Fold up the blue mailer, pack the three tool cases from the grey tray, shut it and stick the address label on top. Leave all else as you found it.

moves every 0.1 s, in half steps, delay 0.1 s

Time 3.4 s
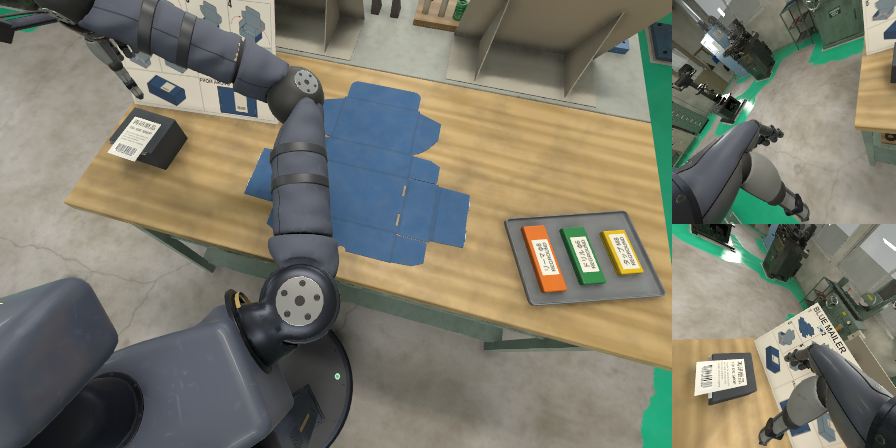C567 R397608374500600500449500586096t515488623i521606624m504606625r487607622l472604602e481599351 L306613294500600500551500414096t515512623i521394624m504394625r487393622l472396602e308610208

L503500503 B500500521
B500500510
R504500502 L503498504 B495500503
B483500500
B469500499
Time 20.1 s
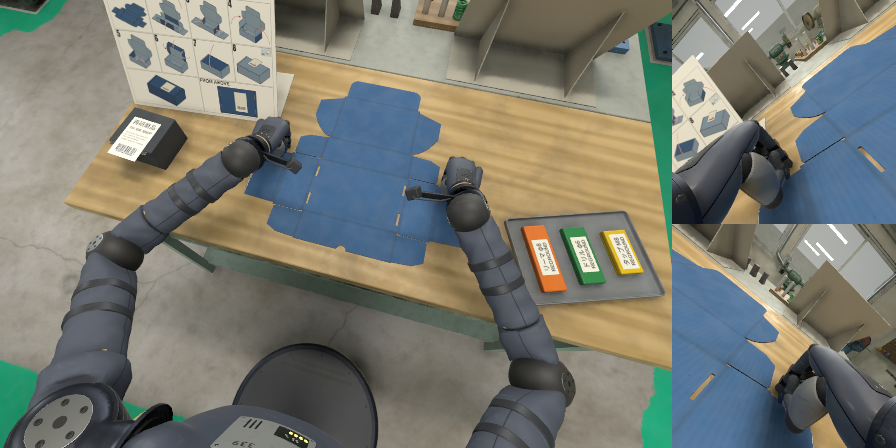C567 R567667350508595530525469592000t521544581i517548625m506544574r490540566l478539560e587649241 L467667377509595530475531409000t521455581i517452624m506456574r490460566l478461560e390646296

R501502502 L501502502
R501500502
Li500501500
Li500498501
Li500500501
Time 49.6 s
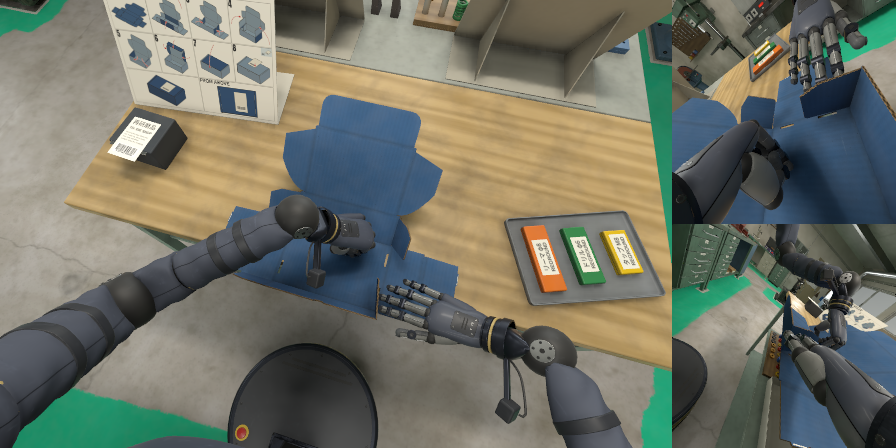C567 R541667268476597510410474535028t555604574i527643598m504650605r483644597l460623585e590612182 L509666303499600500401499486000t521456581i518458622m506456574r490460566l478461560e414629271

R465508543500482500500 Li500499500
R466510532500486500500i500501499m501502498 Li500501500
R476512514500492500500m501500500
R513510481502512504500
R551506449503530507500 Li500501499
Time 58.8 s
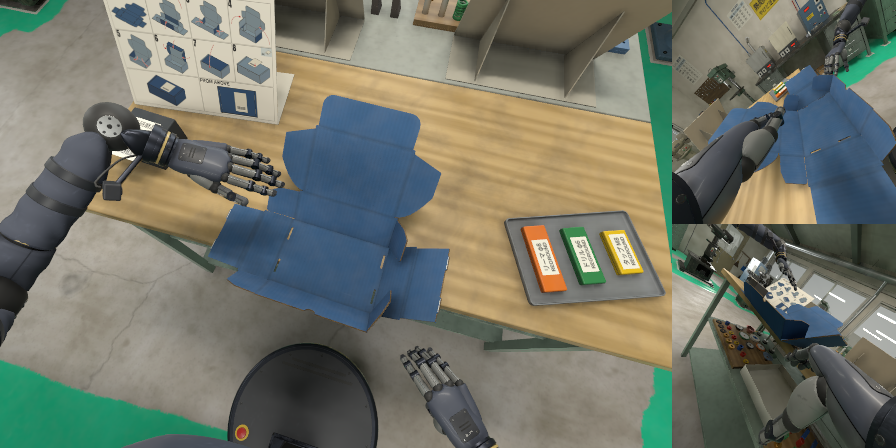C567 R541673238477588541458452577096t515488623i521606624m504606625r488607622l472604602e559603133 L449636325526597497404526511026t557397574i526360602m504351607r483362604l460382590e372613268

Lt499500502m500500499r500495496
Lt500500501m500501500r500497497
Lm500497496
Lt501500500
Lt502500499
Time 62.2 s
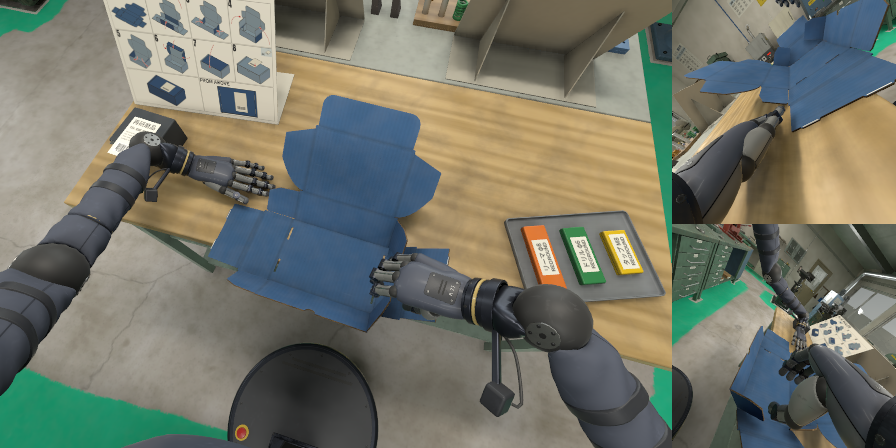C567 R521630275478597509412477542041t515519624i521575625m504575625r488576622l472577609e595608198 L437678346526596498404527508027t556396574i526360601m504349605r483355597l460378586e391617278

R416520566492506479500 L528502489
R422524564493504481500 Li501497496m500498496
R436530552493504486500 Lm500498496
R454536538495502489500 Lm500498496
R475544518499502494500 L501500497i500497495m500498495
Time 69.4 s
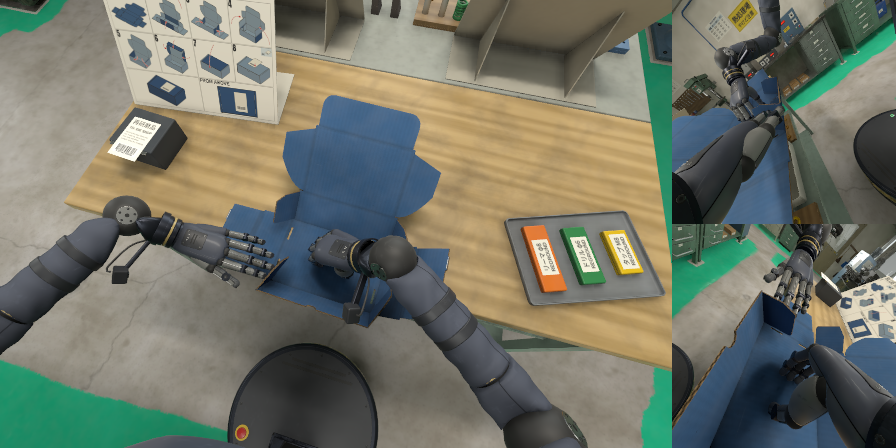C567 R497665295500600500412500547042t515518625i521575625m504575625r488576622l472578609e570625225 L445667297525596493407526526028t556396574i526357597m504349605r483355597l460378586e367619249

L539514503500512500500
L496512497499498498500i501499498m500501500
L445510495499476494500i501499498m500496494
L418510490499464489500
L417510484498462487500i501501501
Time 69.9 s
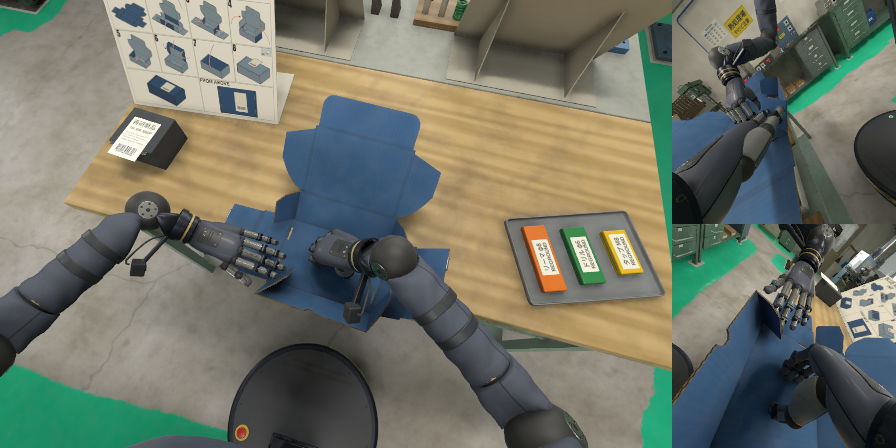C567 R497665295500600500412500547041t515519624i521576625m504575625r488576622l472578609e570625225 L446669297528596493407529524027t556396574i526356595m504352608r483355597l460378586e366619246

L431516471498460487500
L448522456501456488500i500501502
L462528443503454488500
L472532436503454488500m500501500
Rt500503499 L479538441502458490500m500497496
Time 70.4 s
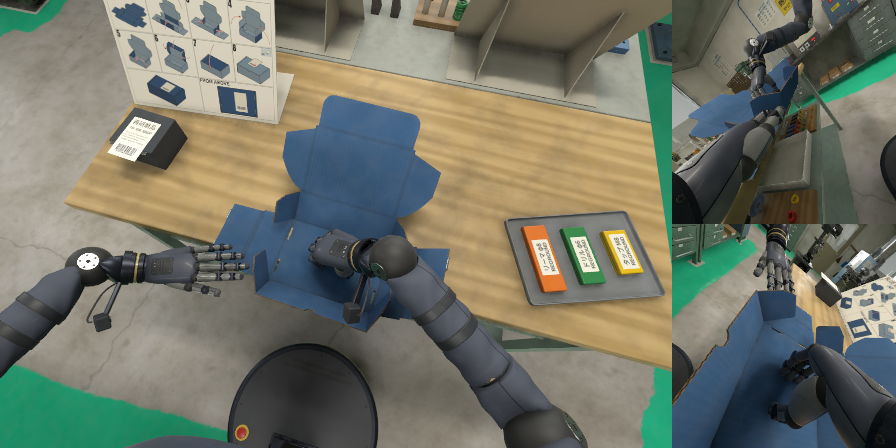C567 R497665295500600500412500547042t515519625i521575625m504575625r488576622l472578609e570625225 L428675285541591509411542483028t556396574i527356597m504350606r483355597l460378586e359613209

L488542452501466493500
Ri501500500 L501548469500476496500
L511552486501484497500
L516544506499492498500
L517530523500496500500
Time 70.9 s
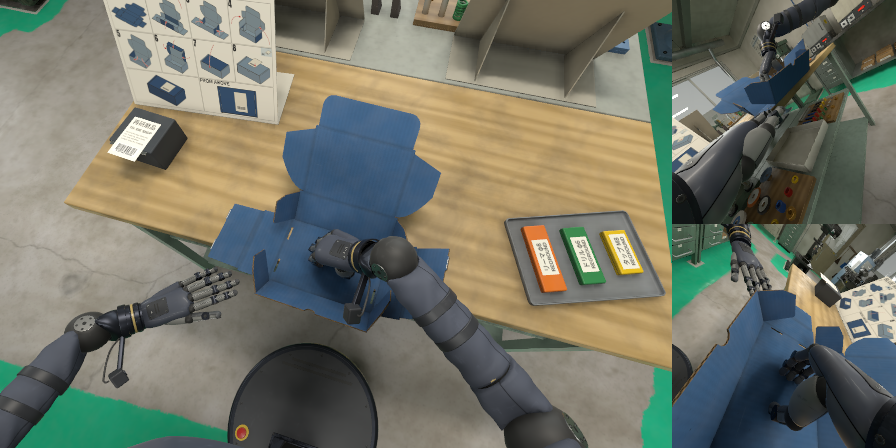C567 R497665295499600501412499547042t515518624i521575625m504575625r488576622l472578609e570625225 L427687276543588521421548461028t556396574i527356597m504350606r483355597l460378586e371618194

Rt499504500 L515516537
L515504546
Rt499504501i500500501 L514482538
L509460518
Rm500501500 L511448504
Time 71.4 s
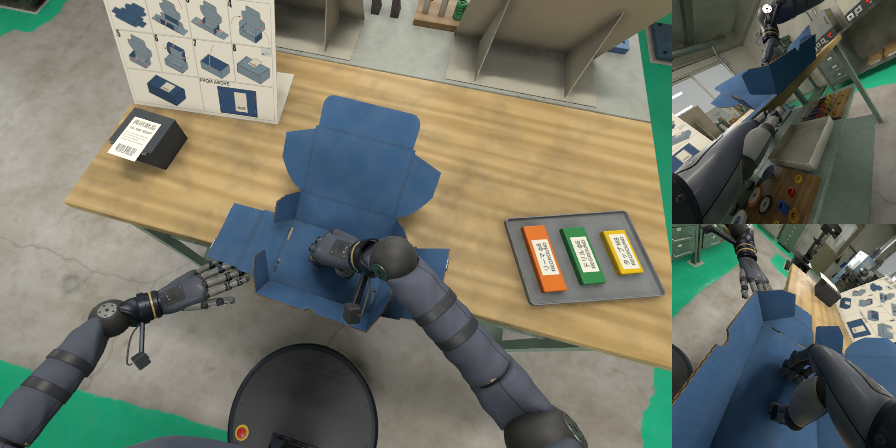C567 R497665295500600500412499548042t515518624i521575625m504575625r488576622l472578609e570625225 L431688285542588521421547461028t556396574i527356597m504350606r483355597l460378586e372622201

L517448503r499500500e472476502
Rt499504500 L526452503i500499499
L537458498i500498498
L543466493i500497496
Rt499504499 L547474491i500496495
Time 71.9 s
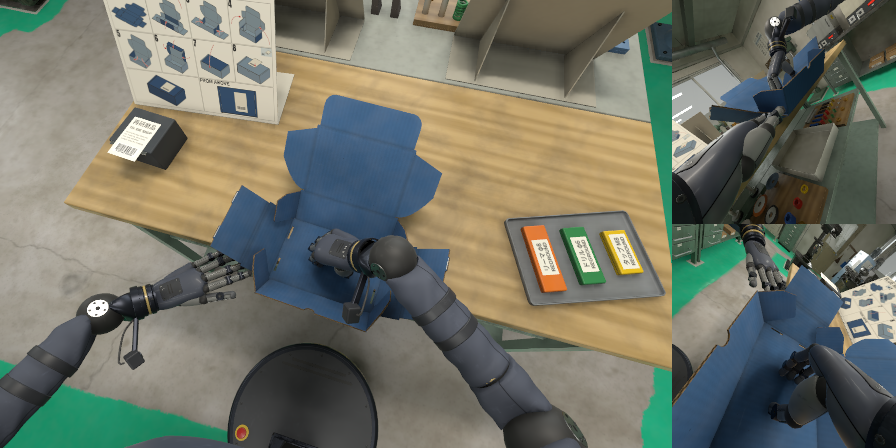C567 R497665295500600500412500548042t515518625i521575626m504575625r488576622l472578609e570625225 L437674284542588521421547461026t556396574i527361603m504350606r482356598l460378586e365616201

Ri500501499 L547482491i500494493
L544490490i500493491
L532494494i500493490
Rt500504500 L517498499i501494491
Li502494491
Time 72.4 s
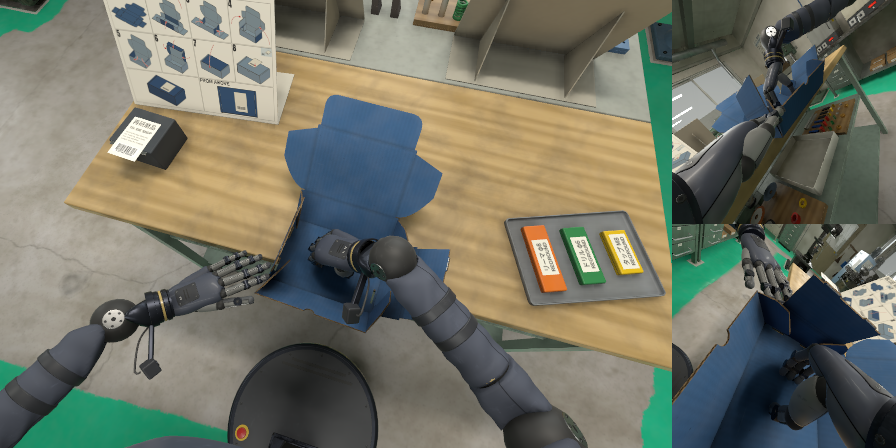C567 R497665295500600500412500548042t514518624i521575625m504575625r488576622l472578609e570625225 L446671281542588522421548461026t556396574i525360601m504350606r482356598l460378586e365617201

Rt501504500 Li502494490
Li502494490
Rt502504500i500500501m500500501 L480508509i502494490
L446516517i502495490
Ri500499501 L428518507i502495491
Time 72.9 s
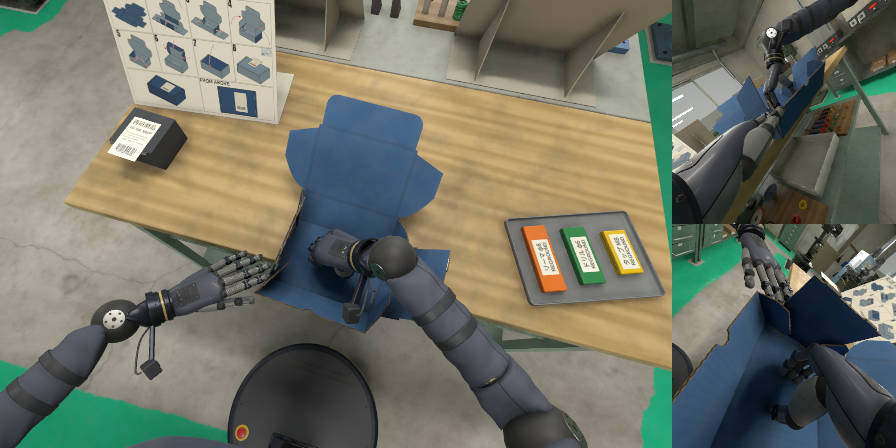C567 R497665295500600500412500547042t514519624i521576625m504576625r488576622l472578609e570625225 L445671282543588522422548461029t556396574i526355596m504350606r482356598l460378586e365617201

L431516486i502496491
Rt502504500 L440506462498500501500i501500500
L447496443i499504506
L465494455i499505509
L488498484i499503505
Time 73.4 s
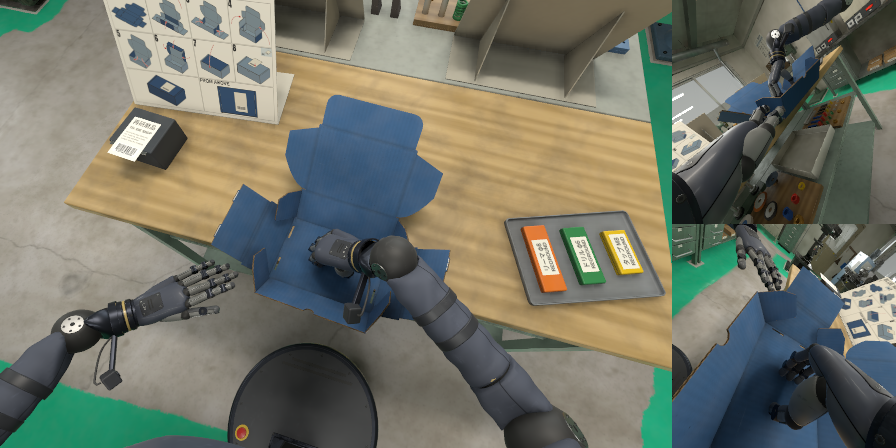C567 R497665295499600501412499547042t514518624i521575626m504575626r488576622l472578609e570625225 L427673274543588521421548461030t556396574i528353591m504350606r482356598l460378586e365609189

Rt503504500 L498500501i499503504
Ri500500499 Li499502503
Rm500500499
Lt505504502i499503504m500497496
Lt520524515i498509511m500502502r501503503
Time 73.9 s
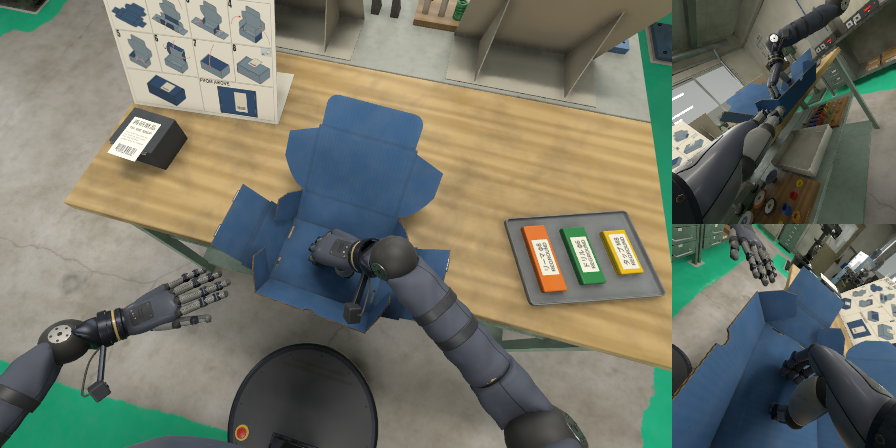C567 R497665295500600501412500547041t515519624i521575625m504575625r488576622l472578609e570625225 L426673273542588521421547461028t556396574i527356596m504350606r482356598l460378586e365608188

Lt519553533i496523520m500519512r502511511l502503504
Lt493580545i496531523m500535517r504522518l506508509
Rt503503500 Lt448591536m500537513r504529519l510514514
Lt443567518i498514507m500522506r503519511l509515513
Ri500500501 Lt463536502i499507503m500511502r502514506l506510508
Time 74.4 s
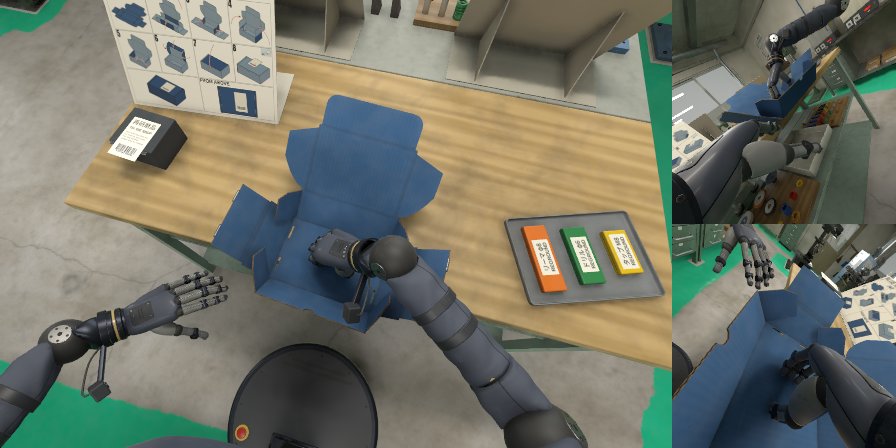C567 R497665295500600500412500547041t515519624i521575625m504575625r488576622l472578609e570625225 L426673273542588521421547461085t545488626i522390622m504387624r486382618l468388597e365608188

Lt488515497r501509503l502504503
Lt492500499i500502501m500504500r500508502l501502501
Rt503503500 L502482508500508500500t493489500i500510501m500511500r500513501l501507504
L506456517499522503500t495485501i500511501m500512500r500512500l501509505e455480546
L508442525499528503500t499487500i500513500m500512500r500511500e442474565
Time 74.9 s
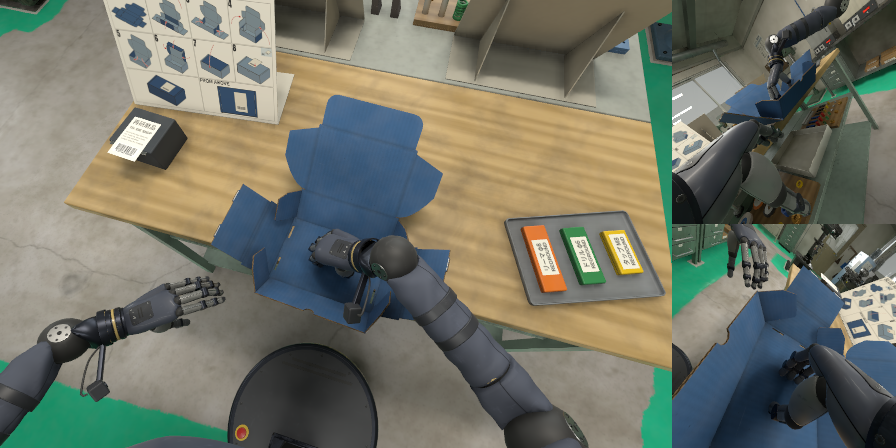C567 R497665295500600501412499547041t515519624i521575626m504575625r488576622l472578609e570625225 L426670274543588519419547464087t516503624i521401626m504400625r487399622l472399604e360606193

L506440526499528503500t500488500i500511500m500512500r500511500l501508504
Ri500501500 L508438525499530503500t500488500i500512500m500512500r500512500l500510503
L508438525498530501500t500487500i500512500m500512500r500511500l500511502
Ri500502500 L510442526498528501500t500488500i500512500m500512500r500512500l500511500
L515444526499526503500t500491500i500512500m500512500r500512500
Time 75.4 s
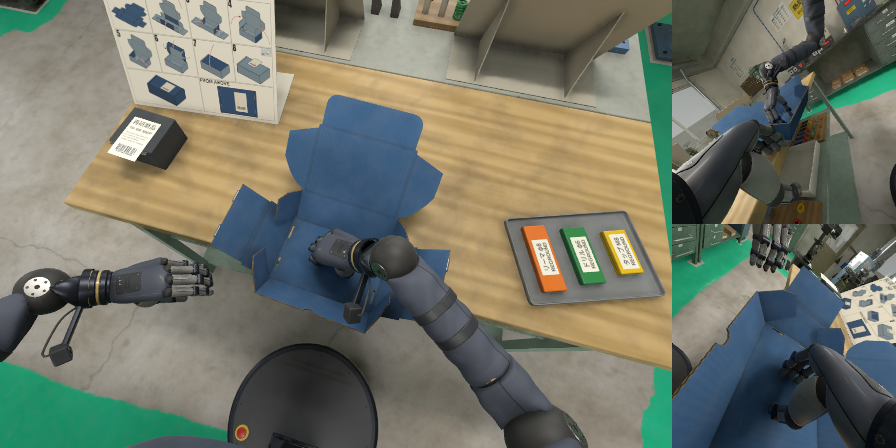C567 R497665295500600501412499547041t515519624i521575626m504575625r488576622l472578609e570625225 L428654279544589507412545486053t515486624i521418625m504417625r488415622l473414610e350601209

L523448529500522504500t500492500i500512500m500512500r500512500l500509499e478476579
L532452531500520504500t500499500i500502500m500501500l500508500
L536454534501520506500t500502500i500501500m500501500l500506500
L536454534501518506500t500497500i500503500m500504500r500504500l500505500
L536454534501516506500l500504500
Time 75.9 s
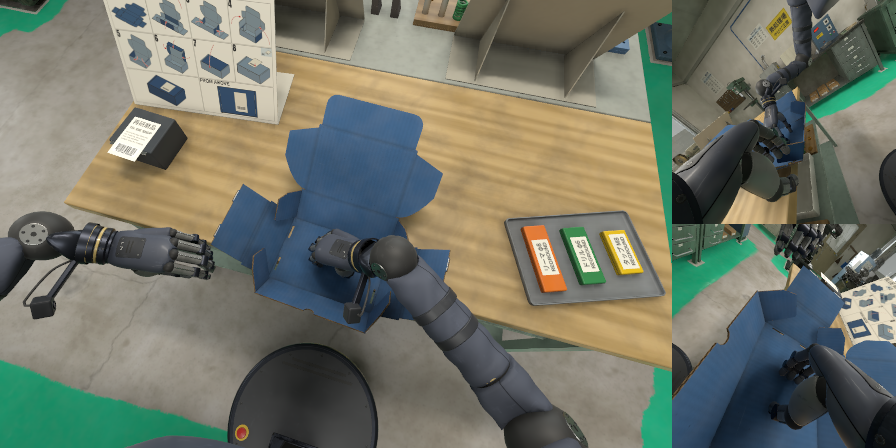C567 R497665295500600501412500547041t515519624i521575625m504575625r488576622l472578609e570625225 L435640286540591498409540506033t515477625i521429626m504428626r488430622l473428609e346595232

Rt503502500 L535454532501516506500t500495500
Ri500502500 L537460536498518505500t501490498i500506499m500503499
L538468544498518505500t500499500i500501500m500501500
Rt503502501 L538482553496516506500
L540496561494516507500
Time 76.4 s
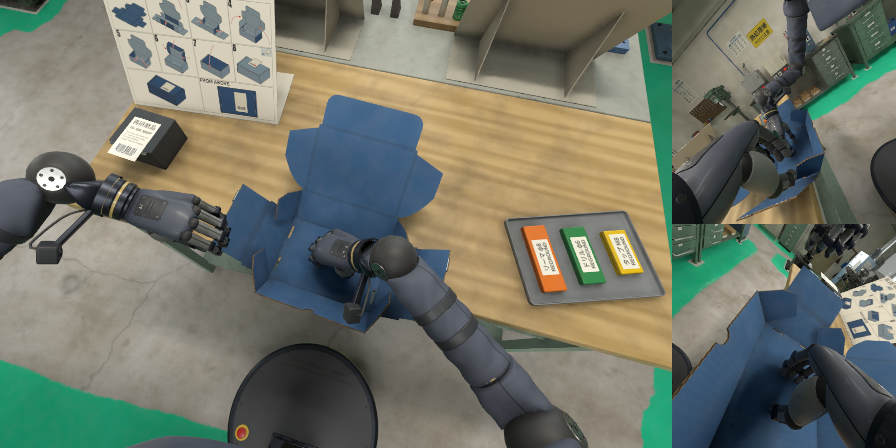C567 R497665295500600501412500547041t515519624i521575625m504575625r488576622l472578609e570625225 L445628296533594491409534521018t516469624i521437625m504435625r488433622l473431609e352598254

L540506565494518507500
L541508567495518509500i500499500
Ri500499500 L541510567494516510500
L541510567494516510500
Rt503501500 L541510567494516510500
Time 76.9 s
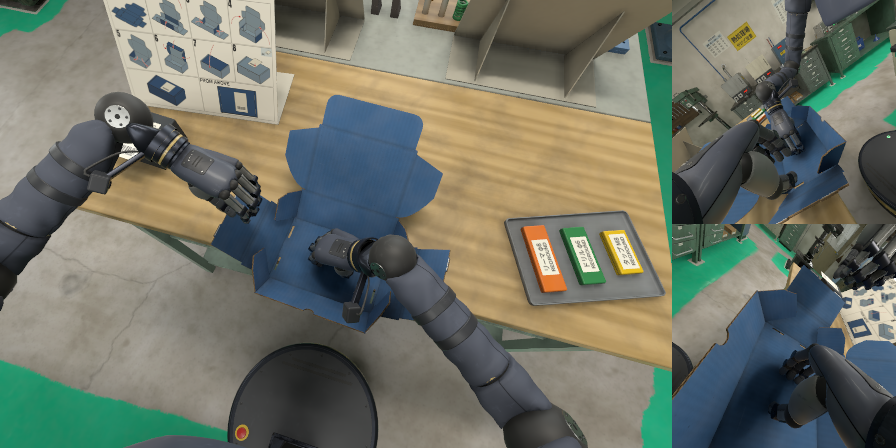C567 R497665295501600500412500547042t515519625i521576625m504575625r488576622l472578609e570625225 L457630314522595479411528536023t515472625i521434625m504434625r488433622l473432609e379607280

Ri500499500 L542510566494516510500
L541514563494516507500
Ri500499500 L536516558494516507500
L529520542496512506500
L519528522498506505500
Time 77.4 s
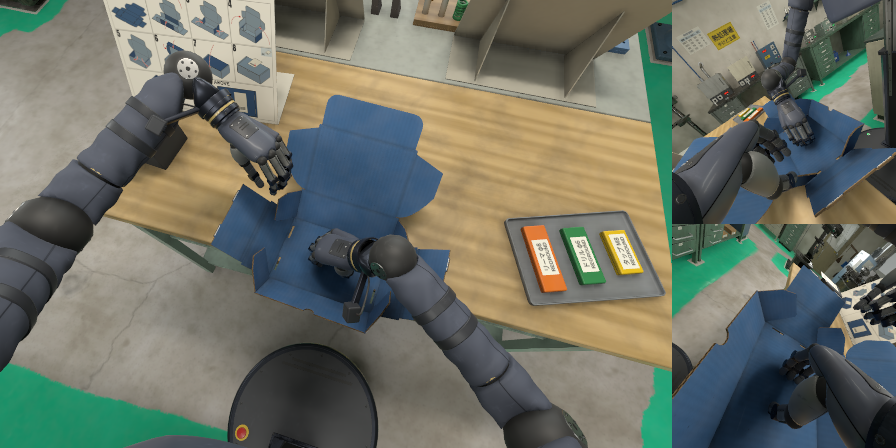C567 R497665295500600500412500547042t515519625i521576625m504575625r488576622l472578609e570625225 L466633329512595471415525547023t515472625i521434625m504435625r488433622l473432609e399603294

L511536504
Rt502501500i499498501 L504540494501502502500
L502542490
L506542488
Ri500499500 L506542488
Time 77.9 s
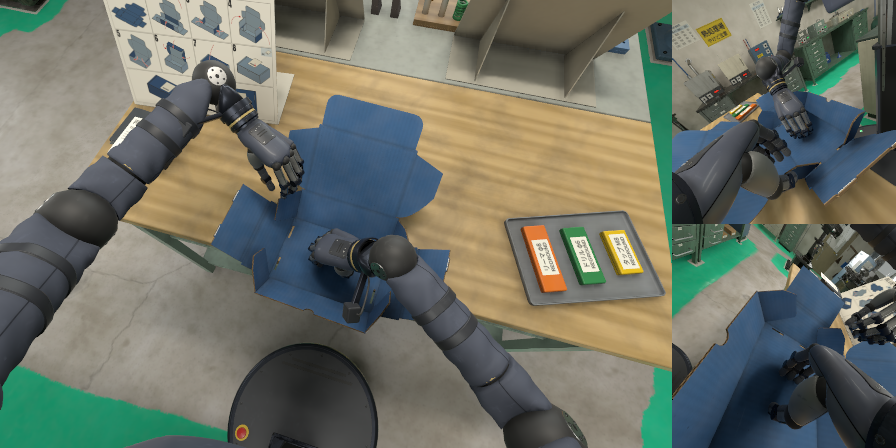C567 R497665295500600501412499547042t515518625i521574626m504575625r488576622l472578609e570625225 L469642330508595469416523550023t515472625i521434625m504435625r488433622l473432609e406604295

L504542489
L501530493
Ri500500499 L501512497
Rt503502500
Rt503503500 Lt500498500i500502500m500502500r500502500l500501500
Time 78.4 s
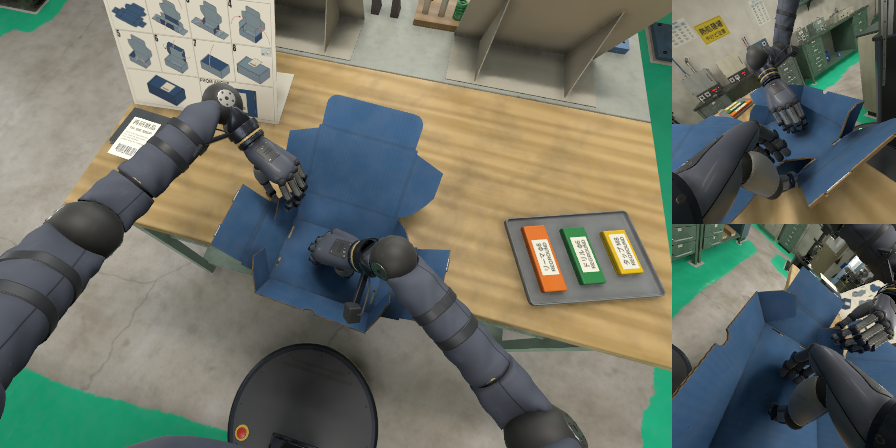C567 R497665295499600501412499547042t515518624i521575626m504575625r488576622l472578609e570625225 L470651328508595469416523550023t515472625i521434625m504434625r488433622l473432609e406607292

Lt500494500i500505500m500505500r500506500l500505500
Li500505500m500505500
Lt500495500i500506500m499506500r500506500l500505500
Rt502502500i501500500 Lt500495500i500506500m499506500r500506500l500505500
Lt500495500i500506500m500506500r500506500l500505500
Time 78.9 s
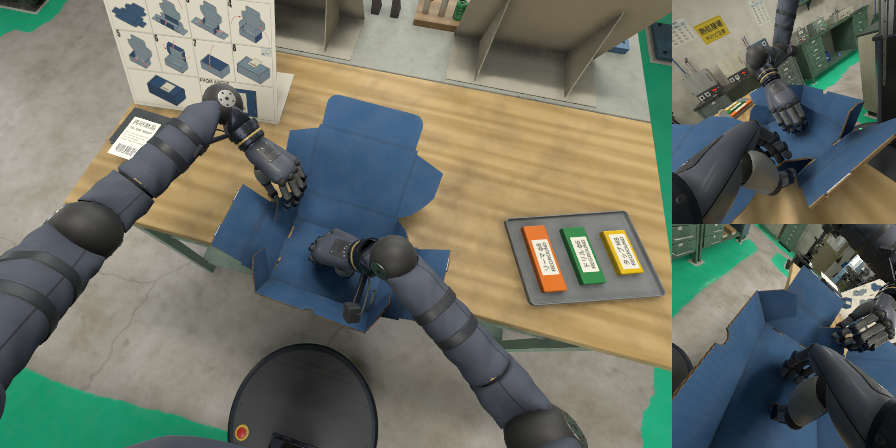C567 R497665295500600500412500547041t515519624i521575625m504575625r488576622l472578609e570625225 L470651328508595469416523550012t515467625i521439626m504440626r488439622l472436609e406607292

Lt500495500i500506500m500506500r500506500l500505500
Lt500495500i500506500m500506500r500506500l500505500
Ri500500501 Lt500498499i500503499m500501499r500506499l500506500
Lt501486495i499506497m501503498r500503499l500507500
Lt503475489i499510495m501505496r501505498
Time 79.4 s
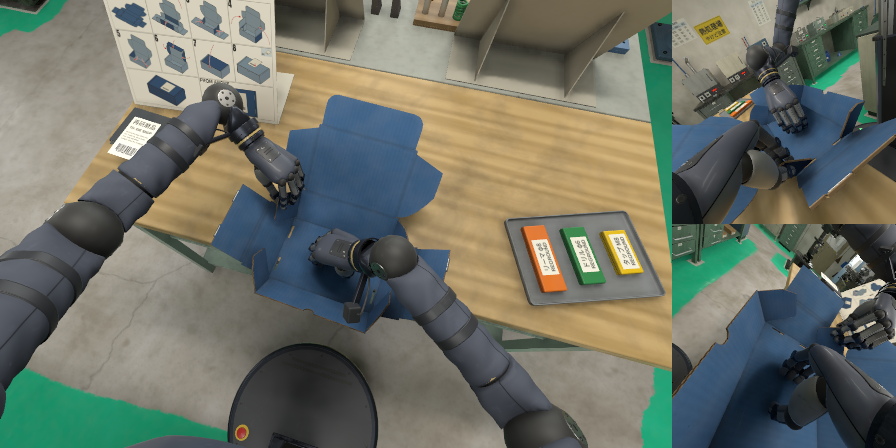C567 R497665295500600500412500547041t515519624i521575625m504575625r488576622l472578609e570625225 L470651328508595469416523550001t515463625i521448626m504447626r487447623l472445609e406607292

Rt502502501 Lt504470486i499513494m501507496r501506497
Lm500508496
Li499514493
hold
hold
Rt501501500 L500500491512492503500i497514494
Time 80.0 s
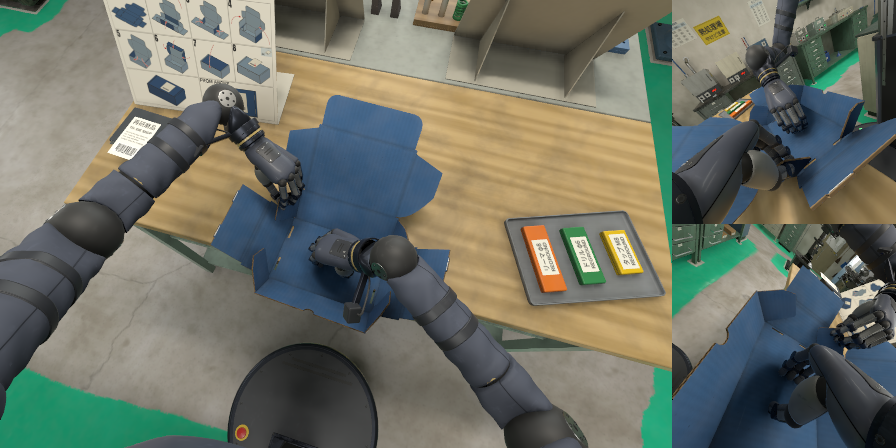C567 R497665295500600500412500547041t515519625i521575626m504575625r488576622l472578609e570625225 L470651327508595469417523550000t515460624i523448625m504447625r487447622l472450609e406607292

L501500479527486505500
Ri499501500 L501500473531484505500e431514466
Rt501500500 L501502475530482503500
L504504476530482503500
Ri500501500 L504506476530482503500
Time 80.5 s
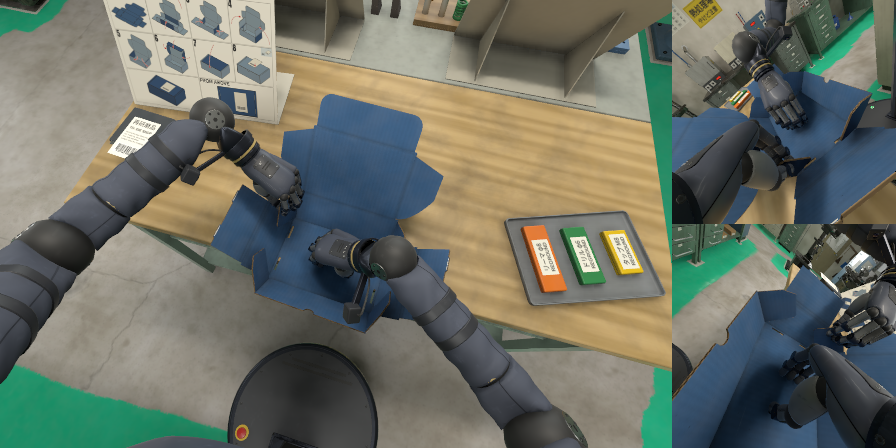C567 R497665295500600500412500547041t515519624i521575626m504575625r488576622l472578609e570625225 L471651322507600495410508543000t515460624i521448625m504447625r487447622l472450609e390611284

L501508475529482500500
L500510476531484496500
L498512477532488493500r502507497
Ri500501500 L496514478531492492500
Rt502500500 L492516479532496489500
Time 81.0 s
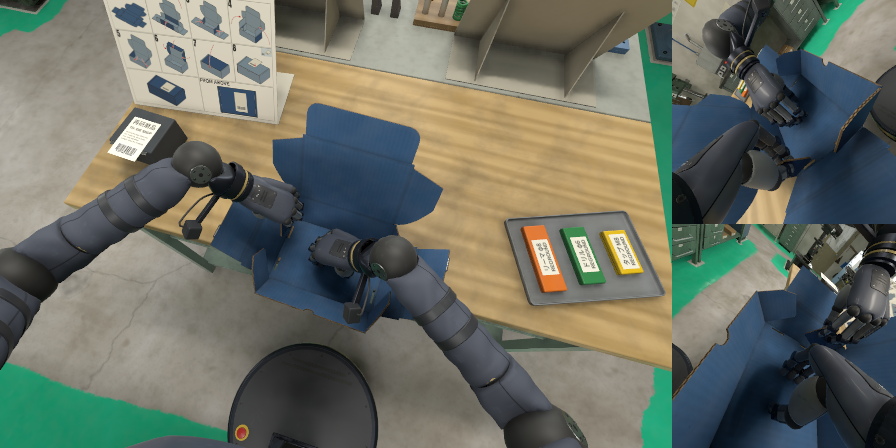C567 R497665295500600500412500547041t515519624i521575625m504575625r488576622l472578609e570625225 L471653317508596525405499532000t515460624i521448625m504447625r487447622l472450609e378614273

L492518479532498489500
L492520479532498489500
Ri500502500 L491518482531498490500
L495512489519500493500
L498506496507500497500
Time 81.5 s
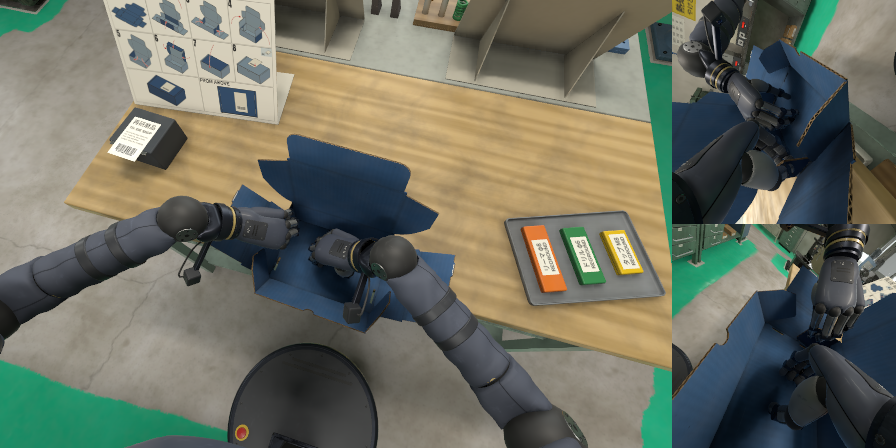C567 R497665295500600500412499547041t515519624i521575625m504575625r488576622l472578609e570625225 L470656312516585551405500530000t515460624i521448625m504447625r488447622l472450609e370615262

hold
hold
R501486497t501503500i500498500m500497500r500495500l500497500
R503458496500500500500t500504500i500496500m500496500l500496500
R506434499506500499500t499504500r500495500l500496500
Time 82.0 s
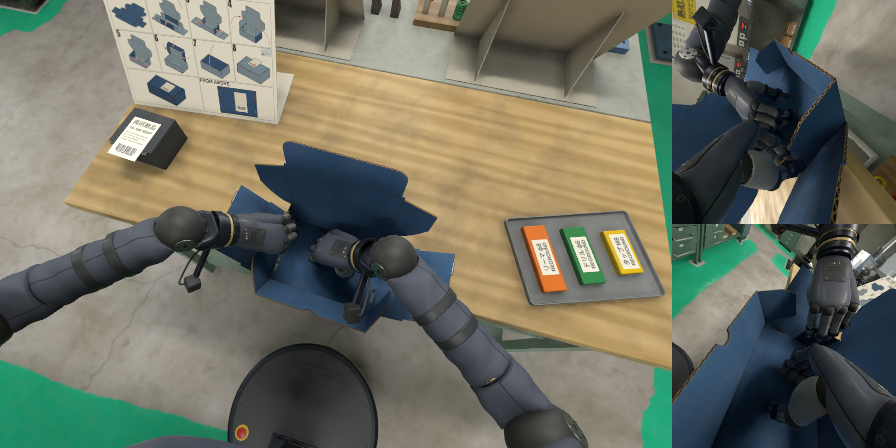C567 R497663294500600500412500547039t516520624i521575625m504574625r488573622l472576609e571624226 L470657312517583553405500530000t516460624i521448625m504447625r488448622l472450609e369615261

R514430498513498494500t499503500i500496500m500497500l500497500
R528432493525496488500t500509499i500496500
R541436489534494484500t500501500i500498500
R547444487540494481500t501506499i500497500m500498500 L500500500
R547454487543494479500t500497501i500500501m500500501
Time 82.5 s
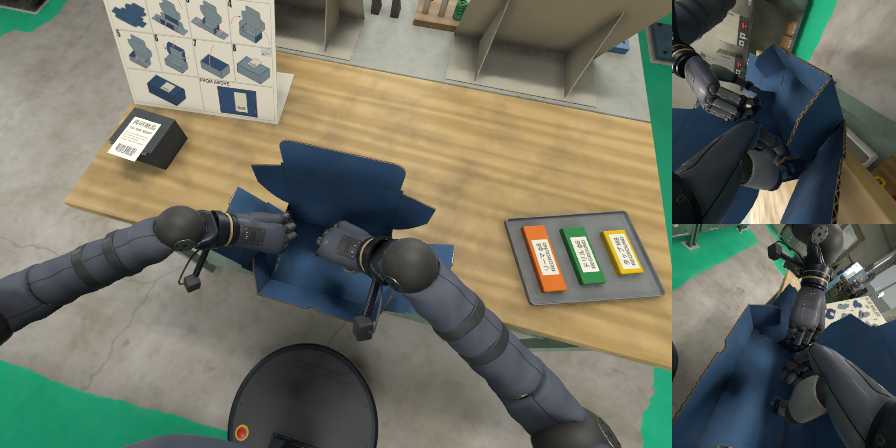C567 R505644293510597522410499544028t515527624i521569625m504570625r488570622l472572609e581618222 L470657312517583553405500530000t516460624i521448625m504448625r488448622l472450609e369615261

R543474484545494479500
R542496482545496479500i500501500
R541512483545498479500
R538520482544498481500
R534528484541496483500
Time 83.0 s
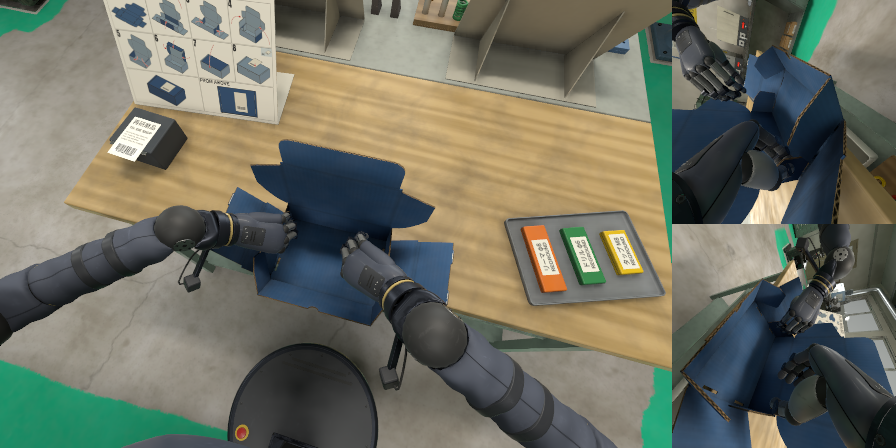C567 R517640291525578558409499541030t515525625i521569625m504570626r488570622l472572610e588616206 L470657312517583553405500530000t516460624i521448625m504448625r488449622l472450609e369615261

R527536487533496485500
R516550492520498491500
R507558497509500496500
R503556501
R501552502
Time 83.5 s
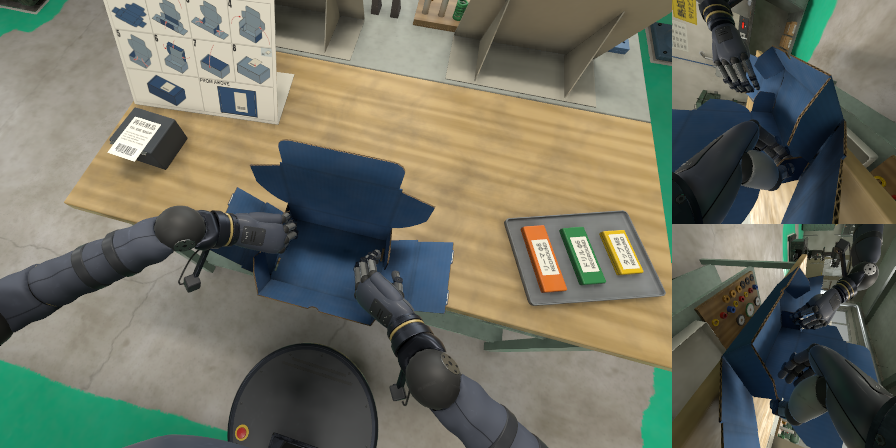C567 R523652288531558576408500538030t515525625i521569625m504570626r488570622l472572609e586618188 L470657312517583553405500530000t516460624i521447625m504448625r488449622l472450609e369615261

R501544502
R502536504
R503522512
R502506519
R503500521
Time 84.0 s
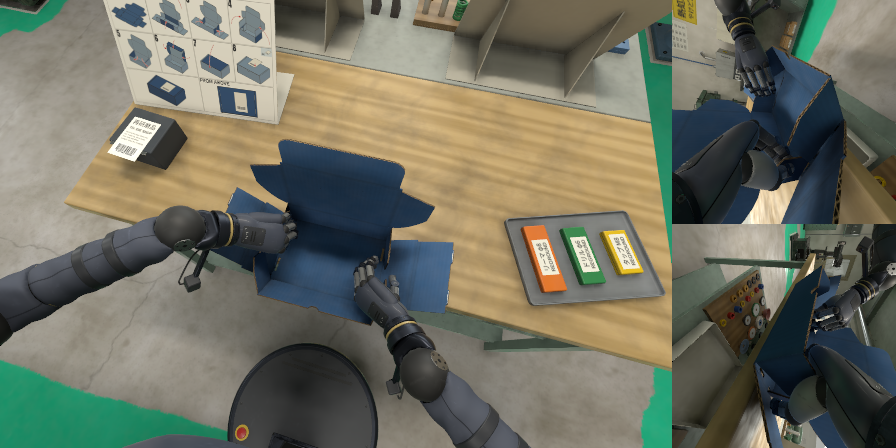C567 R523661290531558576408500538030t515525625i521569625m504570626r488570622l472572609e584620188 L470657312517583553405500530000t516460624i521447625m504448625r488449622l472450609e369615261

R505502520t500499500
R505502520
R503504521
R505506520
R505508520
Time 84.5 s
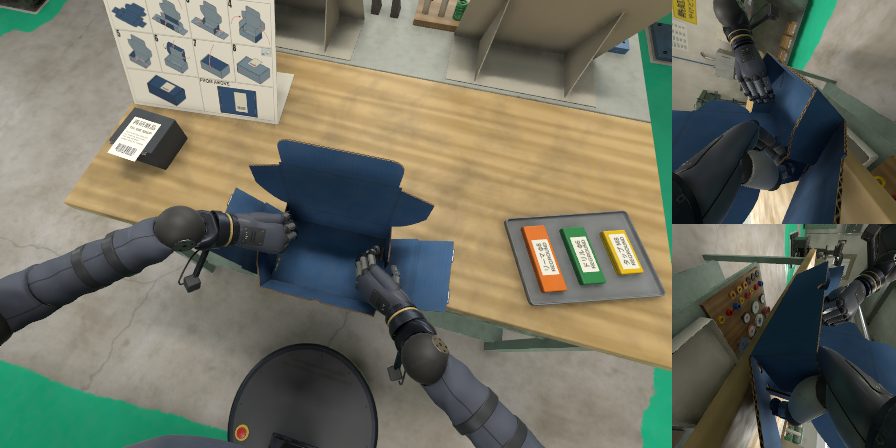C567 R524661296531558575408500538031t515524625i521569625m504570626r488570622l472572609e584621193 L470657312517583553405500530000t516460624i521447625m504448625r488449622l472450609e369615260

R505510520
R507510519
R505508511502500499500
Rt500500499
R501506502
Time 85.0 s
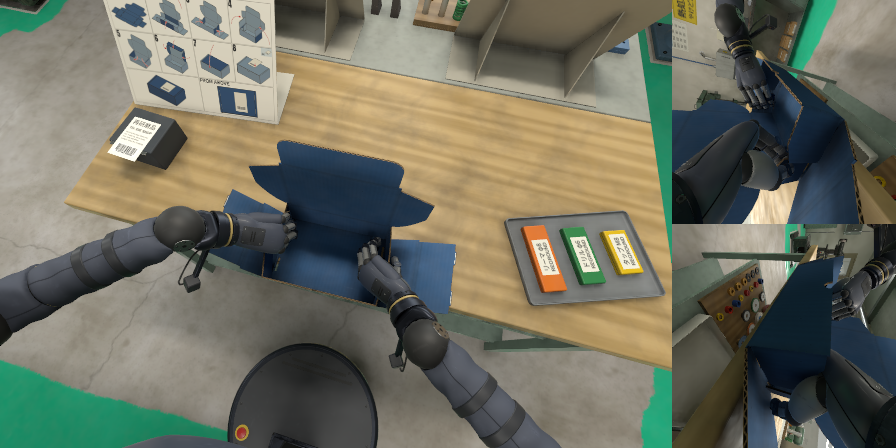C567 R525662300531559575408500538031t515524625i521569625m504570626r488570622l472572609e584621196 L470657312517583553405500530000t516460624i521447625m504448625r488449622l472450609e369615260

hold
hold
R505510506t500498501i500496500m500495500r500495500l500496500 Lt502475488i498513494m501506497r500505497
R510512511i500495500m500494500r500494500l500495500 L500504500502500499500t501478490i499511495m501505498
R509512509i500495500m500494500r500494500l500495500 Lt501480492
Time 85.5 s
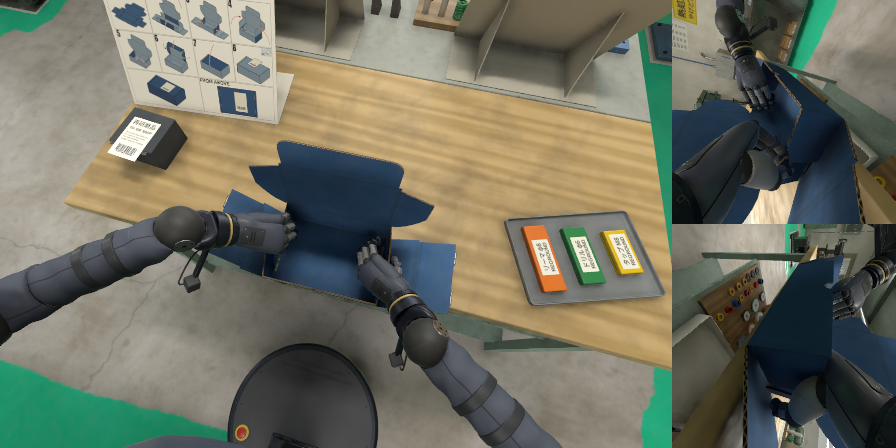C567 R525663300531559575408500538030t515524624i521568625m504569626r488569622l472571610e584621196 L470657312517583553405500530000t516460624i521447625m504448625r488449621l472450609e369615260

Ri500495500m500494499r500494500l500494500 L499502503t501482493m500504498r501504498
R504508509i500495500m500494500r500494500l500494500 L502502510t501483493i499511496
R508508516i500495500m500494500r500494500l500494500 L505502520i498510496
R509508524504502498500i500495500m500495500r500494500l501494500 L509500529t501483493
R512508534i500495500m500494500r500494500l501494500 L511502537500502500500t501484494i499509496
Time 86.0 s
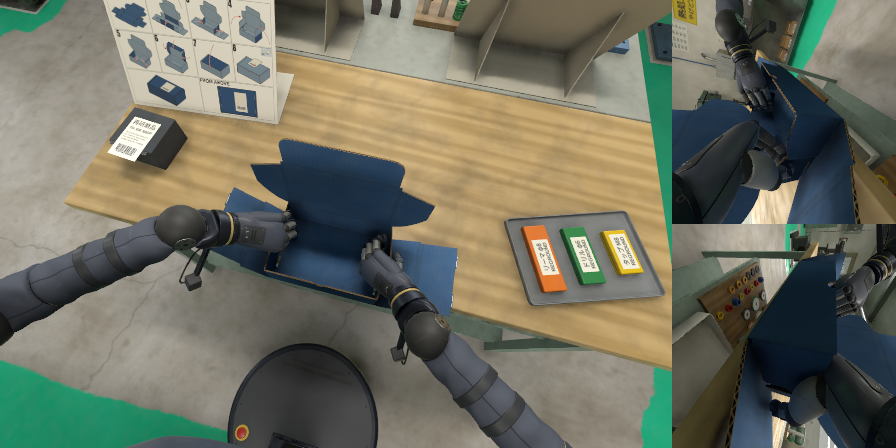C567 R527663303531559575408500538022t515522625i521560626m504559626r488559622l472562610e584620199 L470657313517583554405500530000t516460624i522447625m504447625r488448621l472450609e370615261

R514508538i500494500m500494500r500494500l500494500 L511502541
R514508540504502498500i500494500m500495500l500495500 L511502541500502500500
R514508538t500505499i500498499m500499499r500495499l500494500 L511502541r501504498
R512508534t501511498i500497498m500499499r500497499 L509502538
R511508523t501517496i500496497m500498498r500497499 L507502523
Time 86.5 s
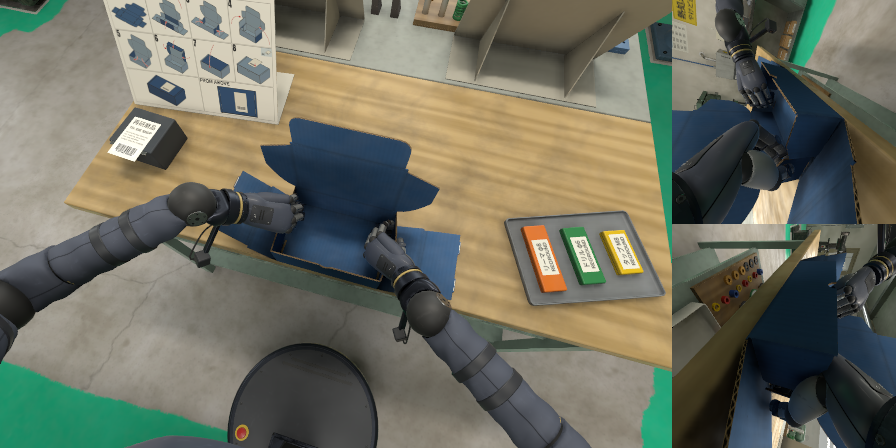C567 R529663312532559574408500540014t515523624i521552626m504551625r488552622l472553610e584620206 L473657324518583553405500532000t516460624i521447625m504447625r488448621l472450609e375615268

Rt502517495i499494497m500497498r500497499
Rt501513496
Rt501512497i500496499m500496499r501496498l500498499
Rr501495498 L501502502
hold
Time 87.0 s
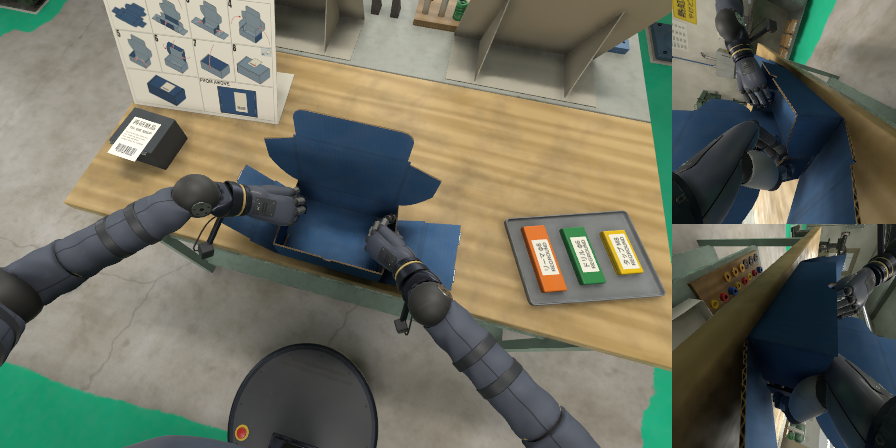C567 R530663315532559574408500540001t516533622i520548623m504550624r487552622l472551610e584620208 L474657327518582554405500532000t515460624i521447625m504447625r488448621l472450609e377615269

Rr501496498
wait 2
Rl501498499
hold
R503508501503502501500 Lt500492497i499504498m500502499r500502499
R499508503501502502500r500497499l501499500 Lt501500500i500501500m500501500r500501500
R496510502500502500500 Lt500502500i500499500m500499500r500499500l500498500
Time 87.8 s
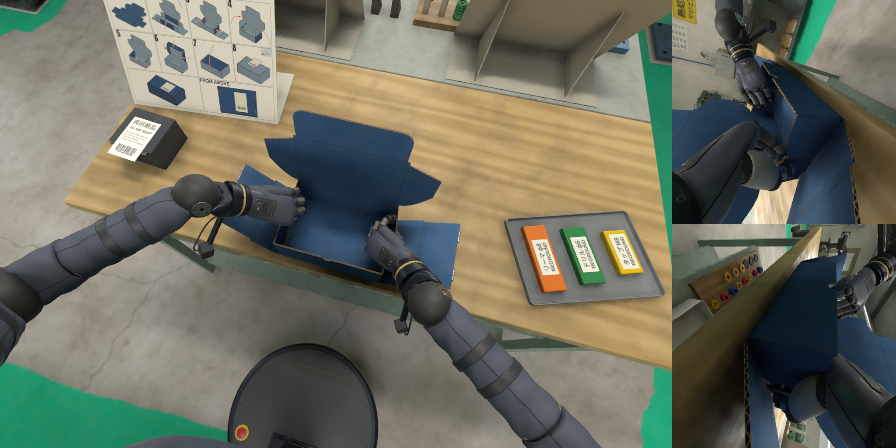C567 R529663315532559574408500540000t516533623i521547623m504550624r488551622l472550609e584620209 L474657327518583554405500532000t515460624i521447625m504447625r488448622l472450609e377615269

R495510503500502500500i499497499 Lt500502500i500497500m500497500r500497500l500497500
R495510503498500501500t501513496i499495499m501495498 L501486502t500503500i500496500m500495500r500496500l500495500
R498510501i499494498m501494498l500499500 L501456502t500507500i500492500m500491500r500493499l499490500
Ri499492497 L501434502t500515500i500486500m500486500r500482500l500482500
L498430501497502499500t499522500i500484500m500478500r500479500l500476500
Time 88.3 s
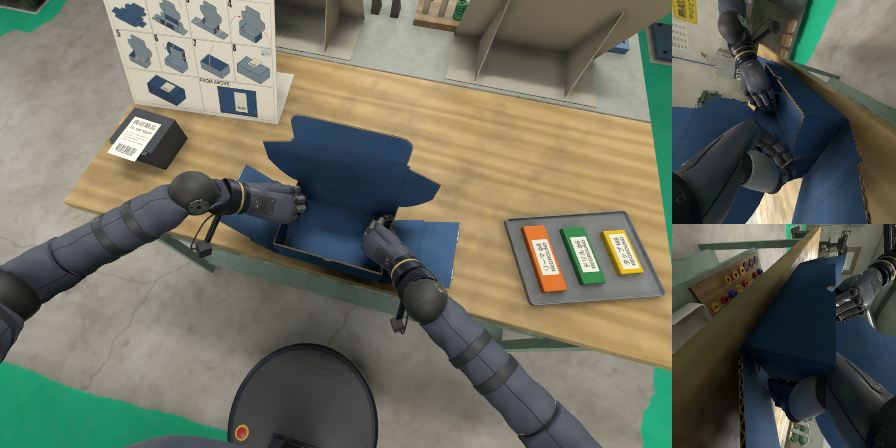C567 R528664315532561573408500540000t516535623i520548624m504548625r487549622l473549609e583620210 L474650327518582554405500532012t516467624i521441625m504440625r488442621l472442609e375613271

Rt501513496 L492438502491502495500t499526500i500478501m500476500r500476501l501473500
Rl500499499 L481450502480500492500t500520500i500478500l500481500
L468462502470500488500m500488500r500486500l501490499
L457474503461502483500l501496499
L451478503455502479500l501497499
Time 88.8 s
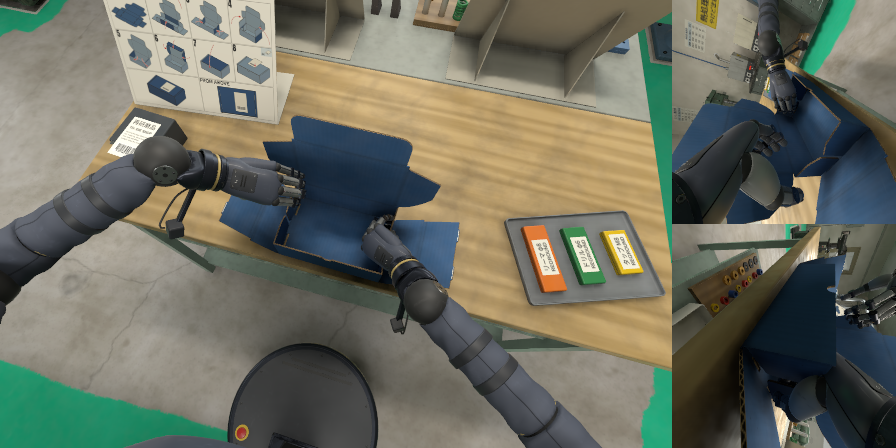C567 R528664315532561573408500540000t515534623i520547624m504548625r487549621l473549609e583620210 L468636326525589538406513532069t515496625i521411625m504412626r488412622l472411609e370606273

L451480503454502478500
L451484503454502478500
Rl500501500 L451486503456502477500
L445492506463500473500
L436502510473496466500
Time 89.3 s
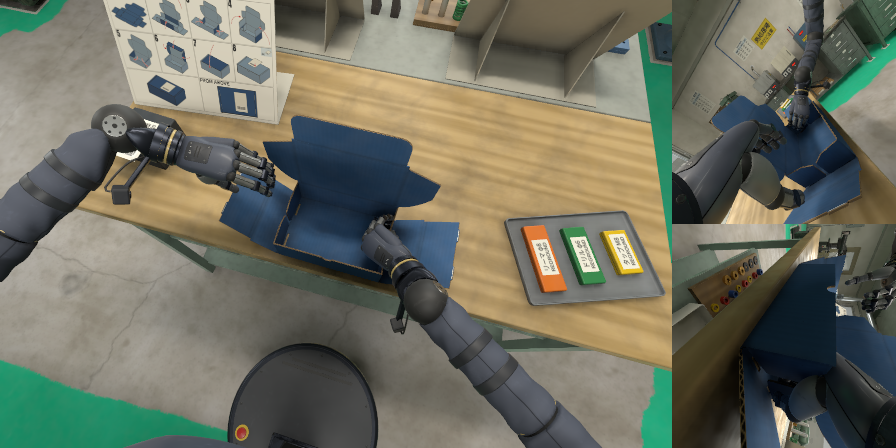C567 R528664315532561573408500540000t515534623i520547624m504548625r487549621l473549609e583620210 L456631325543590502412542523072t515497625i521410625m504410626r488409622l473408608e367605271

L432516515482492462500
L427524519488488457500
Ri500492497r500500501 L427532519493484457500
L433540517496484460500
L449550513496490469500
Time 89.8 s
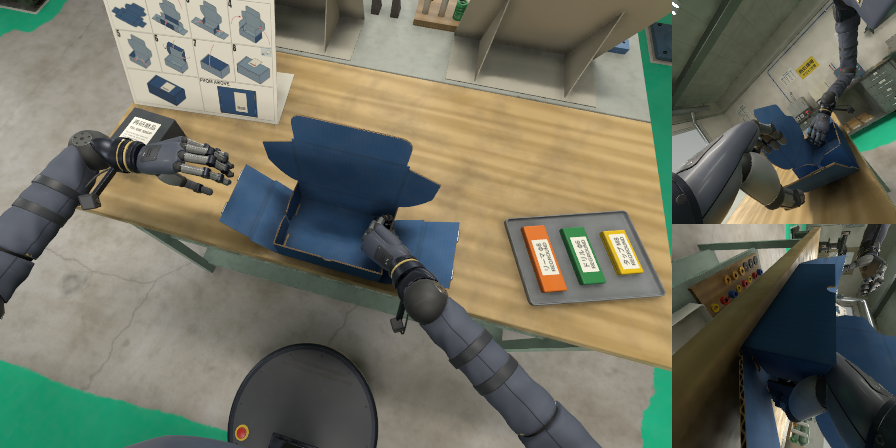C567 R528664315532561573408500540000t515534623i520547624m504548625r487549622l473550609e583620210 L437634329574567494434574506072t515497625i521410625m504410626r488409622l473408608e367612262

Rr501496498 L468562511497494479500
L486570507498498490500
L501570502499500498500
Rr500499499 L509552500
L507524501
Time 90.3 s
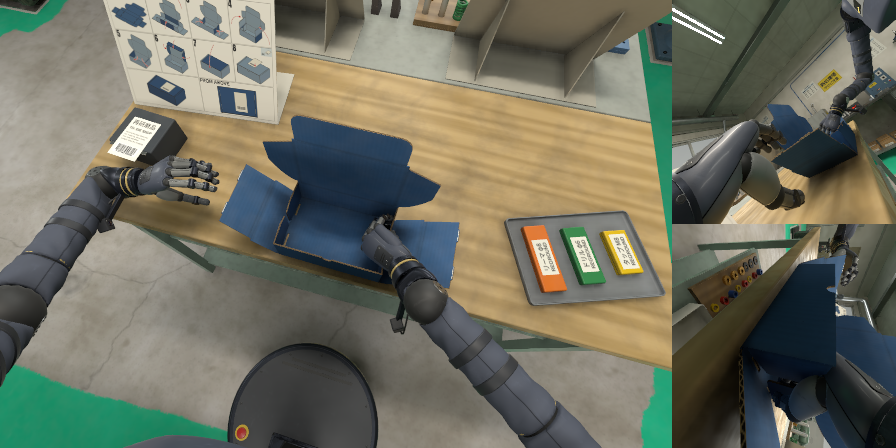C567 R528664315532561573408500540000t515534623i520547624m504548625r488548622l473550609e583620210 L430651331586552498448586501072t515497625i521410625m504410626r488409622l473408608e378620264

hold
hold
L509504500500500513500e481490493
L519508498499500527500
L522508496501500530500
